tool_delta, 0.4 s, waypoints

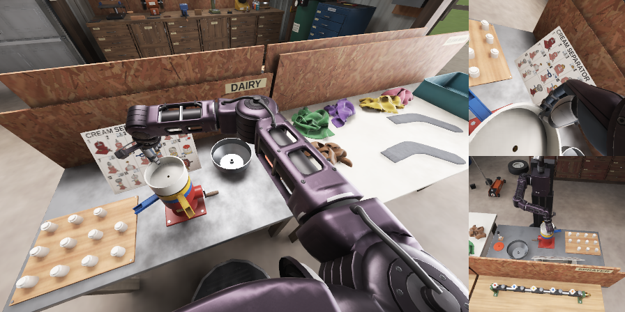R -267 422 329, 15 98 -11, -73 19 66, 0, tips 12 34 104, 19 43 104, 5 43 104, -9 36 47, -18 35 43. Base. Head -18 50. Camera 679, 0 77 64, 100 0 0

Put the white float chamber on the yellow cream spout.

R500502505500499500501t505535478i497485492m498482487r500500500l500500500 B500500500
